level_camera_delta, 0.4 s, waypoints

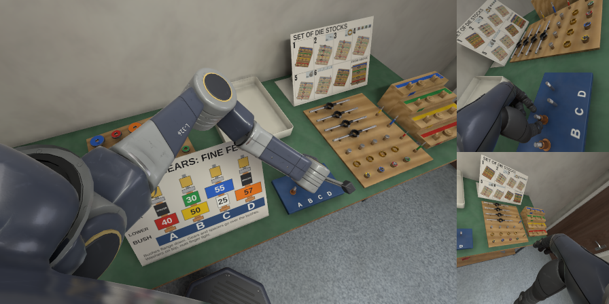R 525 288 134, 0 100 0, 40 0 92, 96, tips 15 -12 123, 21 106 124, 4 106 125, -13 107 122, -28 104 102. L 252 676 352, 0 100 0, -40 0 -92, 9, tips 16 -30 124, 16 -64 126, 6 -43 72, -10 -40 65, -21 -38 58. Base. Head 24 56. Camera 738, 0 83 56, 100 0 0

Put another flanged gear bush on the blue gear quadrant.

R500500500500500500500 L482413586500509500500t499500500i500501500m500500501r500500501l500499502 B500500500
